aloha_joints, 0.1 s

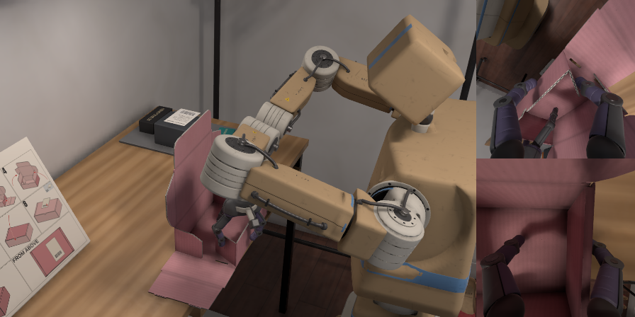R joints 111 -1 -119 89 -62 -5 -91, 482 -77 18, 38 -1 -92, 2 -100 2, 99, tips 0 -60 145, 0 56 147. L joints 112 14 -104 108 -70 7 48, 385 94 58, 13 -11 -99, 72 69 1, 63, tips 0 40 146, 0 -39 147. Torso joints 400. Base. Camera -17 1110 897, 33 -81 -49, -92 -39 3
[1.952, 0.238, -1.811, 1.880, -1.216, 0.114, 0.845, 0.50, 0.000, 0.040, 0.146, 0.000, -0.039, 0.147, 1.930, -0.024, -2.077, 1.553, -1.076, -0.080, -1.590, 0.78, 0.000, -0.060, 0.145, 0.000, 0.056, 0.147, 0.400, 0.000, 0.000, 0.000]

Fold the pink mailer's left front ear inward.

[1.977, 0.061, -1.833, 1.764, -1.217, 0.148, 1.102, 0.50, 0.000, 0.040, 0.146, 0.000, -0.039, 0.147, 1.920, -0.062, -2.098, 1.521, -1.101, -0.069, -1.595, 0.67, 0.000, -0.045, 0.147, 0.000, 0.056, 0.147, 0.399, 0.000, 0.000, 0.000]
